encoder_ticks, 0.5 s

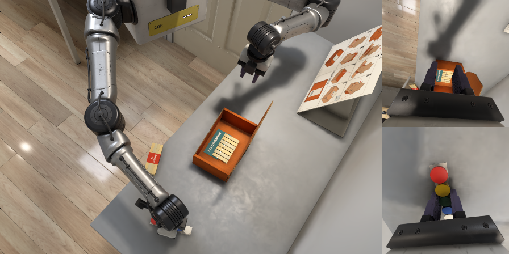R joints 78 29 -81 42 81 -85 -32, 699 -347 875, 0 0 -100, -71 71 0, 23. L joints 91 35 -78 119 98 -101 24, 424 111 1052, 0 0 -100, 87 48 0, 34. Torso joints 288. Base. Camera 863 -436 1893, -38 28 -88, 50 86 6
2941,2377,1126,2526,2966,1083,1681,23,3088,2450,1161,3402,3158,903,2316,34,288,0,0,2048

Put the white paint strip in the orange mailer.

3018,2422,1122,2671,2994,996,1634,0,3089,2451,1162,3403,3160,902,2316,34,287,0,0,2048
